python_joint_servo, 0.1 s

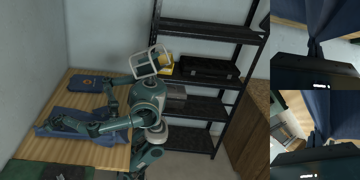R joints 72 9 -94 119 65 -59 -65, 236 144 897, -11 55 -83, -10 -84 -54, 3. L joints 74 16 -92 50 31 -38 -113, 759 147 877, 82 1 -57, -1 100 0, 3. Torso joints 386. Base. Camera 140 1253 2025, -1 -83 -55, -99 -5 9
right.servo_j([1.258, 0.158, -1.648, 2.073, 1.142, -1.024, -1.127])
right.gripper.move(0.003)
left.servo_j([1.286, 0.283, -1.600, 0.875, 0.535, -0.662, -1.980])
left.gripper.move(0.003)
torso.move(0.386)
base.move(0.000, 0.000, 0.000)

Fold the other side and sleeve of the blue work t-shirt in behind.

right.servo_j([1.244, 0.167, -1.627, 2.078, 1.176, -1.078, -0.988])
right.gripper.move(0.001)
left.servo_j([1.283, 0.264, -1.599, 0.861, 0.524, -0.664, -1.970])
